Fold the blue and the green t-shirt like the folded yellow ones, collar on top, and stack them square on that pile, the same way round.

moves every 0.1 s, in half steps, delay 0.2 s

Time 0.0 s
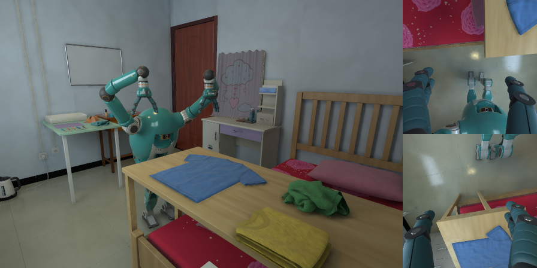C514 R414552595500600500581500559126t500425646i512574647m488574647e350528614 L512555628500600500419500441126t500575645i512426647m488426647e522532694

hold
R500496500 L500496500
R499488502e499490502 L499488502e497490501
R499478502e498478506 L499478502e497478503
R499470502e497466507 L499468502e494468504
R499462502e499460508 L499462502e492462503
R500454500498500499500e503456510 L500454500e488456502
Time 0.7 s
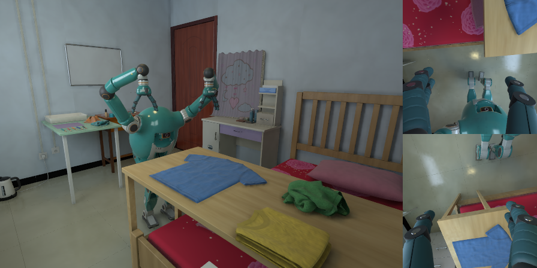C514 R414548595500600500581500559126t500425646i512574647m488574647e350525614 L512551628500600500419500442126t500575645i512426647m488426647e521530694

R500446500e506454511 L500446500498500499500e486454498
R498452499e504456510 L498452499e487458499
R498460499e501460507 L500458500e491460501
R500460500e501460507 L500460500e491460501
R500458500e503458508 L500458500e488458502
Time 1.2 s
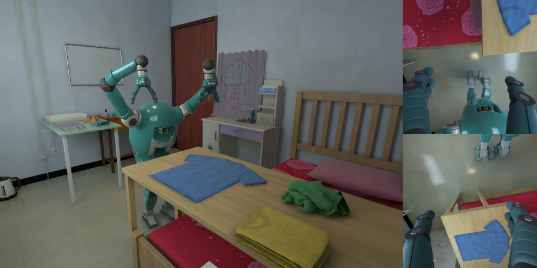C514 R413535595501600499581500559126t500425646i512574647m488574647e351513617 L512538628500600499419500442126t500575645i512426647m488426647e518518694

R500460500e502462505 L500462500e491460501
R500464500e500464500 L500462500e493462501
R500462500e500464500 L500460500e493460501
R500458500e499462502 L499458502e492458503
R499458502e499462502 L499458502e490458503
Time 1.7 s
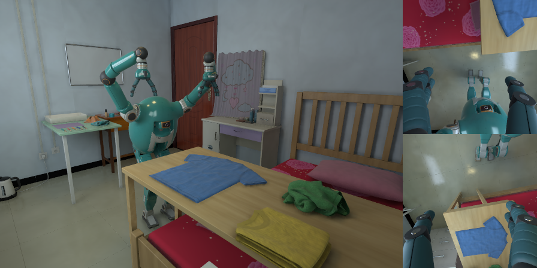C514 R413525596501600499581500559126t500425646i512574647m488574647e352503618 L512528628500600499419500442126t500575645i512426647m488426647e516507694

R499456502e499462502 L500456500e488456502
R499454502e499460502 L498454499e488454502
R499456502498500499500e499458502 L499456502499500497500e492456503
R500458500e497460501 L499458502e492458503
R500458500e500462500 L499456502e488456502
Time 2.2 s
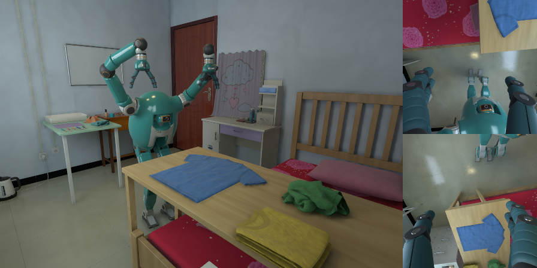C514 R413512596501600499581500559126t500425646i512574647m488574647e352492619 L511515629501600499419500442126t500575645i512426647m488426647e513495695

R500456500e501462498 L500454500e485456500
R497456503e499464497 L500458500e485456500
R492446510497500497500e491458507 L500460500e485458500
R484428524492500493500e479448526 L500464500e481462499
R478420532488500493500e472444536 L501468498e479466498
